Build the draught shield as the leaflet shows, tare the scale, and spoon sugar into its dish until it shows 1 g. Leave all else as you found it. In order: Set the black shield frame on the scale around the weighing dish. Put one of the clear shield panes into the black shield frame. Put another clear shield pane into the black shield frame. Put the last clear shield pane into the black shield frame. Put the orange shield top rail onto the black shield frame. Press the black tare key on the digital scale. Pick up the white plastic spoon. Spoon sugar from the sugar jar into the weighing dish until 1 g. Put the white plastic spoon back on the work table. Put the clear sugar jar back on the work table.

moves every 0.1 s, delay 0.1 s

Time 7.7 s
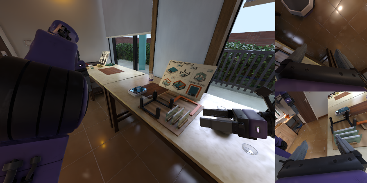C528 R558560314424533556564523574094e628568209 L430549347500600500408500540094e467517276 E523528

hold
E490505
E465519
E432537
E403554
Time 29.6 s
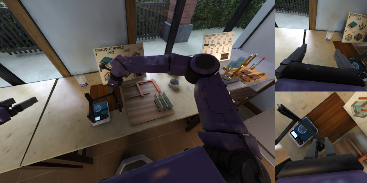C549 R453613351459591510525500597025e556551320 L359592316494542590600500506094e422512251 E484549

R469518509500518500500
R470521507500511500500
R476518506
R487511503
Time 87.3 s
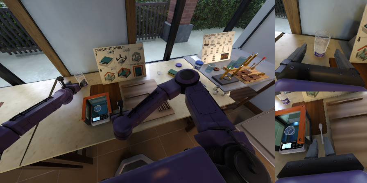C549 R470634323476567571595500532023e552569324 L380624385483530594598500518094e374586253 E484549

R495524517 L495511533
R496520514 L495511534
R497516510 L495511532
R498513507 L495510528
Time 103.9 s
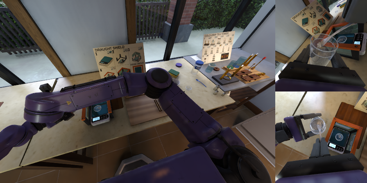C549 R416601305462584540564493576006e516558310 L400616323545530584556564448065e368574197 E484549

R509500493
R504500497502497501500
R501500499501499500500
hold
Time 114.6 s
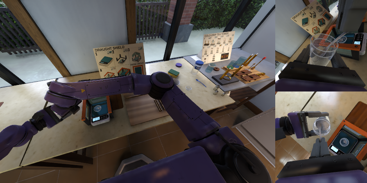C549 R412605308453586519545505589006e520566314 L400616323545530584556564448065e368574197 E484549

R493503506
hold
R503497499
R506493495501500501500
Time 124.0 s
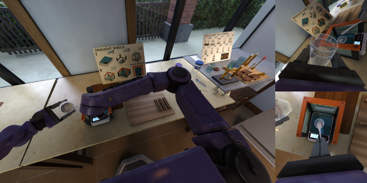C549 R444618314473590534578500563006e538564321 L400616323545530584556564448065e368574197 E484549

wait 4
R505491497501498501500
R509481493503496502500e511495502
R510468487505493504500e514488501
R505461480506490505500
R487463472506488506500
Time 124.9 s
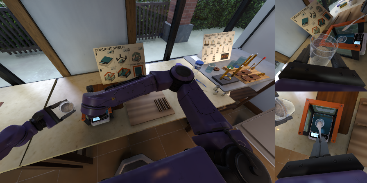C549 R446613311469588535575500566006e541563322 L400616323545530584556564448065e368574197 E484549

R468470466505487506500
R456479465505488506500
R453484471504489505500
R457490485502492502500
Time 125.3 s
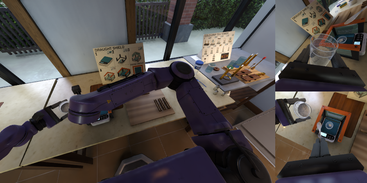C549 R438602301458584536565500576006e536558319 L400616323545530584556564448065e368574197 E484549

R463496501499495500500
R469503512498498498500
R472507517498499498500
R475510518
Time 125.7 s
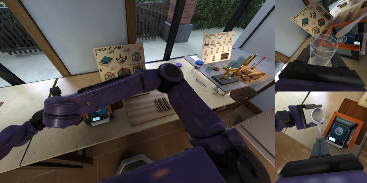C549 R424600299456583533559500581006e525558315 L400616323545530584556564448065e368574197 E484549

R477511517499500499500
R481510515
R484508513
R486507512
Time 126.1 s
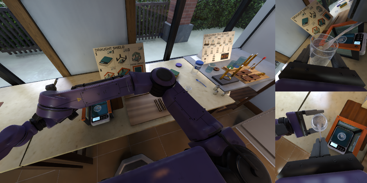C549 R416603305457585532559500581006e519561313 L400616323545530584556564448065e368574197 E484549

R486506511
R487505511
R488504509
R493503506
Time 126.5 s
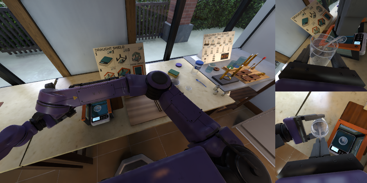C549 R411605309457585532559500581006e516563311 L400616323545530584556564448065e368574197 E484549

R497501502
R502496499
R506492496500500501500
R508490494
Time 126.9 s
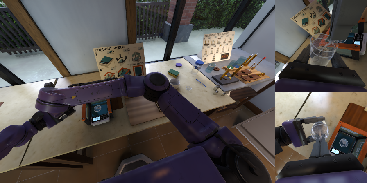C549 R409606310457585532559500581006e515563310 L400616323545530584556564448065e368574197 E484549

R509490493501500501500
R511492492502500500500
R513493491504499500500
R515496489506499499500
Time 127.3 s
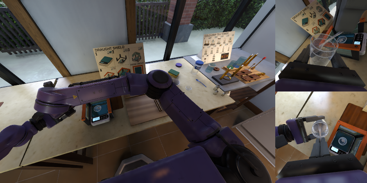C549 R412603308456584533559500581006e517561311 L400616323545530584556564448065e368574197 E484549

R516497488507499499500
R516498489507499499500
R514498490506499499500
R510499493
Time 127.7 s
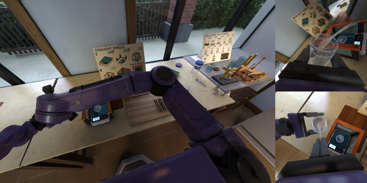C549 R417601304456581538558493581006e520558312 L400616323545530584556564448065e368574197 E484549

hold
hold
hold
hold
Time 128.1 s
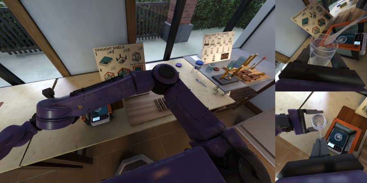C549 R419601302457580541557490581006e521556312 L400616323545530584556564448065e368574197 E484549

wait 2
R496502503496500500500
R491505506492501499500
R488507509490501499500
R486507510491501499500
R486506510494501500500
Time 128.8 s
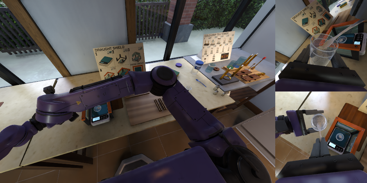C549 R417603304458584535558495581006e519559312 L400616323545530584556564448065e368574197 E484549

R486505510
R487505509
R488505509
R488504509
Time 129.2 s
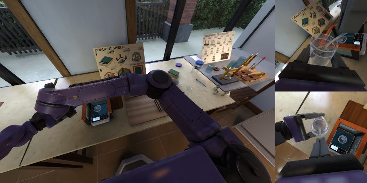C549 R412605308458586531559499581006e516562311 L400616323545530584556564448065e368574197 E484549

R489504509
hold
R497500502
R502496498
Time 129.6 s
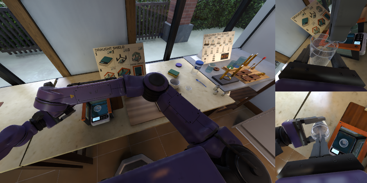C549 R408606311458585531559499581006e514563309 L400616323545530584556564448065e368574197 E484549

R506492496500500501500
R509489494
R510489493500500501500
R511490492502500501500
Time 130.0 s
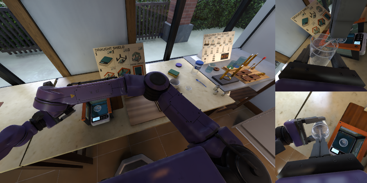C549 R409604309457585531559500581006e515562310 L400616323545530584556564448065e368574197 E484549

R513493490504499500500
R516495489506499500500
R517498487507498499500
R517499488507499499500
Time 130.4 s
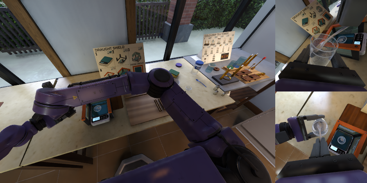C549 R414602306456583534558497581006e518559311 L400616323545530584556564448065e368574197 E484549

R515499489507499499500
R510499492
hold
hold
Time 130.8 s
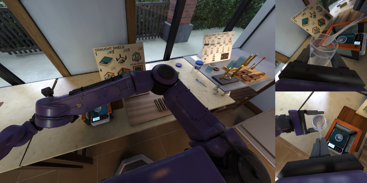C549 R419601302456581540557490582006e520556312 L400616323545530584556564448065e368574197 E484549

hold
hold
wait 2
R506502497499500505500
R511504493499501510500
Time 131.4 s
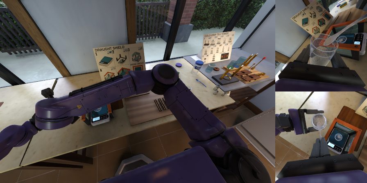C549 R419601302457581540557490582006e520556312 L400616323545530584556564448065e368574197 E484549

R518505489500501513500
R524506486501501514500
R531507486503502513500
R537508490504503511500
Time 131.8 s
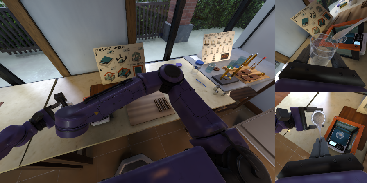C549 R425603298445573541559498581006e527559316 L400616323545530584556564448065e368574197 E484549

R541512504504506507500
R542516519502509503500
R541520530500511500500
R537523533499511498500
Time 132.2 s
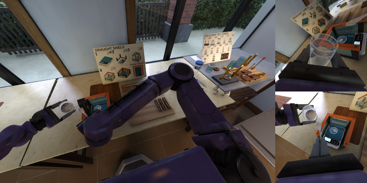C549 R439607300442566548564501576006e538560320 L400616323545530584556564448065e368574197 E484549

R525529530496511495500
R512534525493511493500
R497538520491510491500
R489536515489508491500
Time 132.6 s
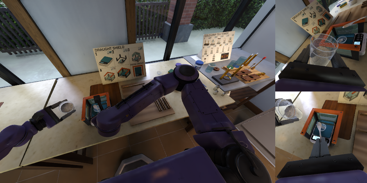C549 R447618310453572551574501567006e545563322 L400616323545530584556564448065e368574197 E484549

R488524511484508493500
R491510509479508497500
R494498508475510501500
R496493507473510502500
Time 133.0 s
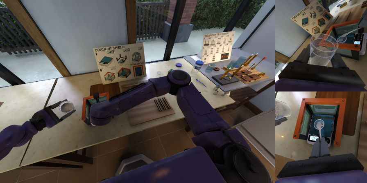C549 R443625315464584539581508559006e541570322 L400616323545530584556564448065e368574197 E484549

R496491507472511503500
R495490507472511502500
R495489507472511502500
R495488507472510503500
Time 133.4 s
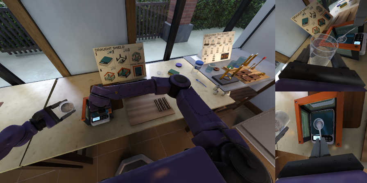C549 R442622317465592514587527541006e544576323 L400616323545530584556564448065e368574197 E484549

R495489506474510503500
R495490506476509502500e498517498
R496492504481507502500
R497494503487505501500
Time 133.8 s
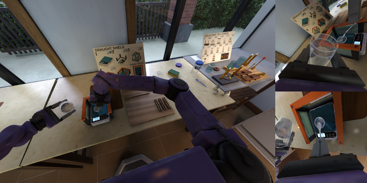C549 R440619319462592489590539521006e543581323 L400616323545530584556564448065e368574197 E484549

R499497501493503501500
hold
R501500499503499499500
R503500497508496498500
